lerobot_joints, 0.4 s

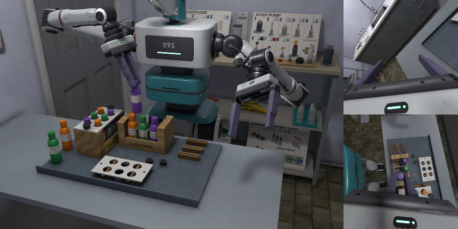R joints 120 49 -89 125 -63 71 5, 351 -65 1091, 13 42 -90, 96 -28 0, 22. L joints 18 57 8 129 -132 83 -12, 526 374 1054, 82 0 -57, -37 -76 -53, 128. Torso joints 341. Base. Camera 1412 439 1541, -85 -29 -45, -31 95 -2
{"right_j1.pos": 119.9, "right_j2.pos": 48.5, "right_j3.pos": -89.4, "right_j4.pos": 124.7, "right_j5.pos": -62.7, "right_j6.pos": 71.2, "right_j7.pos": 4.6, "right_grip.pos": 18, "left_j1.pos": 17.9, "left_j2.pos": 56.6, "left_j3.pos": 7.6, "left_j4.pos": 129.1, "left_j5.pos": -131.8, "left_j6.pos": 83.1, "left_j7.pos": -11.9, "left_grip.pos": 100, "t1.pos": 341.4, "forward.pos": 0.0, "left.pos": 0.0, "turn_left.pos": 0.0}

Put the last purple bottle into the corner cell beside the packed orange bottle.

{"right_j1.pos": 116.1, "right_j2.pos": 49.6, "right_j3.pos": -92.8, "right_j4.pos": 128.4, "right_j5.pos": -68.3, "right_j6.pos": 67.0, "right_j7.pos": 5.6, "right_grip.pos": 0, "left_j1.pos": 18.0, "left_j2.pos": 56.7, "left_j3.pos": 7.6, "left_j4.pos": 129.1, "left_j5.pos": -131.7, "left_j6.pos": 83.2, "left_j7.pos": -11.8, "left_grip.pos": 100, "t1.pos": 340.8, "forward.pos": -0.1, "left.pos": 0.0, "turn_left.pos": 0.0}
